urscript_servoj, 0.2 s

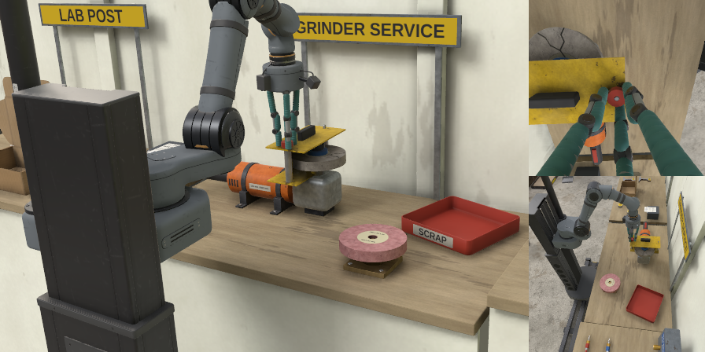R joints 21 -28 20 100 -20 71 -142, 554 -10 221, 0 0 -100, -76 -64 0, 28. Torso joints 747. Camera -927 -972 753, 77 54 -33, 55 -83 -6
servoj([0.3623, -0.4958, 0.3488, 1.7458, -0.3409, 1.2324, -2.4779])
rq_move(200)
set_torso([0.747])

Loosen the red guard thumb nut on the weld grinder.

servoj([0.3606, -0.4939, 0.3490, 1.7458, -0.3401, 1.2321, -2.4703])
rq_move(178)
